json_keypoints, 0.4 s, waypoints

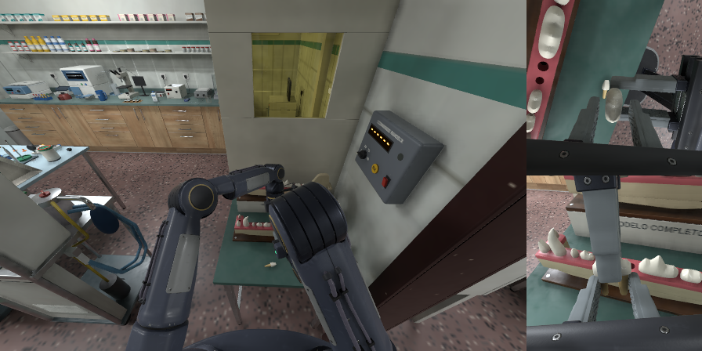R 472 -65 164, 83 27 -50, 31 -95 0, 32. L 489 -58 190, -39 -12 -91, -89 -23 40, 33. Base. Camera 60 1 789, 78 1 -62, 1 -100 0
{"right": {"points": [372.7, -96.6, 224.1, 464.0, -40.2, 164.4, 479.9, -89.4, 164.5]}, "left": {"points": [535.6, -43.7, 299.3, 465.8, -64.4, 200.2, 512.9, -52.4, 178.8]}, "base": [0.0, 0.0, 0.000]}

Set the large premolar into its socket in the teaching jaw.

{"right": {"points": [372.6, -96.6, 224.1, 464.5, -41.8, 164.5, 479.3, -87.7, 164.6]}, "left": {"points": [534.0, -44.3, 296.4, 472.8, -62.9, 193.5, 503.1, -55.2, 179.7]}}
